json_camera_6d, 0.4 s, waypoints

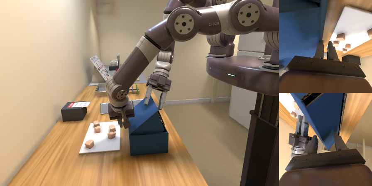R 58 48 730, -26 93 -27, 93 31 17, 53. L -66 128 742, 4 65 76, -99 12 -6, 16. Base. Camera 423, -4 -96 -29
{"right": {"position": [0.058, 0.048, 0.730], "rotation": [-0.243, 0.203, 0.948, 0.935, 0.311, 0.173], "gripper": 0.053}, "left": {"position": [-0.066, 0.128, 0.742], "rotation": [0.129, 0.751, -0.647, -0.991, 0.121, -0.056], "gripper": 0.016}, "base": [0.000, 0.000, 0.000]}

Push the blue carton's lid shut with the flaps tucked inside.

{"right": {"position": [0.052, 0.064, 0.735], "rotation": [-0.242, 0.208, 0.948, 0.936, 0.308, 0.171], "gripper": 0.053}, "left": {"position": [-0.065, 0.129, 0.743], "rotation": [0.131, 0.752, -0.646, -0.991, 0.126, -0.055], "gripper": 0.016}, "base": [0.000, 0.000, 0.000]}
